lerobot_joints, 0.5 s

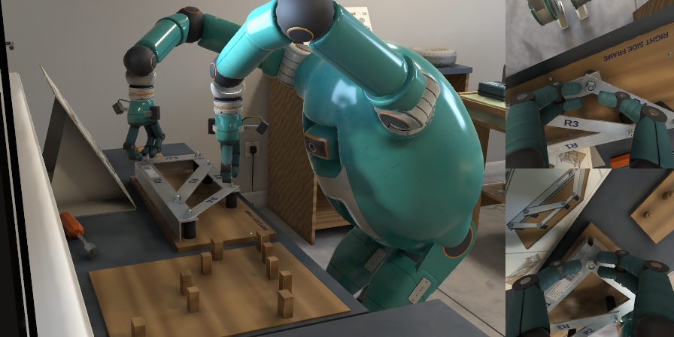R joints 131 72 -99 105 106 -77 -167, 518 -205 60, 1 0 -100, -73 -68 0, 19, tips 0 -19 129, 12 17 130, -12 18 130. L joints 151 51 -109 121 -66 61 153, 390 39 69, 0 -1 -100, 42 91 -1, 20, tips 0 19 129, 12 -18 131, -12 -18 131. Torso joints 355. Base. Camera 830 1262 504, -36 -88 -30, -93 37 1
{"right_j1.pos": 130.8, "right_j2.pos": 72.5, "right_j3.pos": -99.0, "right_j4.pos": 104.6, "right_j5.pos": 105.6, "right_j6.pos": -76.9, "right_j7.pos": -166.6, "right_grip.pos": 15, "right_thumb_x.pos": 0.0, "right_thumb_y.pos": -19.0, "right_thumb_z.pos": 129.3, "right_index_x.pos": 11.5, "right_index_y.pos": 17.0, "right_index_z.pos": 130.3, "right_middle_x.pos": -11.5, "right_middle_y.pos": 17.5, "right_middle_z.pos": 130.1, "left_j1.pos": 150.9, "left_j2.pos": 50.6, "left_j3.pos": -109.5, "left_j4.pos": 121.0, "left_j5.pos": -65.7, "left_j6.pos": 61.1, "left_j7.pos": 153.3, "left_grip.pos": 16, "left_thumb_x.pos": 0.0, "left_thumb_y.pos": 19.2, "left_thumb_z.pos": 129.1, "left_index_x.pos": 11.5, "left_index_y.pos": -18.2, "left_index_z.pos": 130.6, "left_middle_x.pos": -11.5, "left_middle_y.pos": -17.7, "left_middle_z.pos": 130.6, "t1.pos": 355.0, "forward.pos": 0.0, "left.pos": 0.0, "turn_left.pos": 0.0}

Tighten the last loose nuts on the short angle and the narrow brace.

{"right_j1.pos": 130.8, "right_j2.pos": 72.7, "right_j3.pos": -99.0, "right_j4.pos": 104.7, "right_j5.pos": 105.6, "right_j6.pos": -76.9, "right_j7.pos": -160.8, "right_grip.pos": 8, "right_thumb_x.pos": 0.0, "right_thumb_y.pos": -13.0, "right_thumb_z.pos": 129.3, "right_index_x.pos": 11.5, "right_index_y.pos": 12.1, "right_index_z.pos": 130.3, "right_middle_x.pos": -11.5, "right_middle_y.pos": 13.6, "right_middle_z.pos": 130.1, "left_j1.pos": 149.5, "left_j2.pos": 51.0, "left_j3.pos": -108.0, "left_j4.pos": 121.0, "left_j5.pos": -66.6, "left_j6.pos": 62.3, "left_j7.pos": 144.7, "left_grip.pos": 16, "left_thumb_x.pos": 0.0, "left_thumb_y.pos": 18.7, "left_thumb_z.pos": 129.0, "left_index_x.pos": 11.5, "left_index_y.pos": -17.9, "left_index_z.pos": 130.5, "left_middle_x.pos": -11.5, "left_middle_y.pos": -17.6, "left_middle_z.pos": 130.1, "t1.pos": 355.0, "forward.pos": 0.0, "left.pos": 0.1, "turn_left.pos": 0.0}
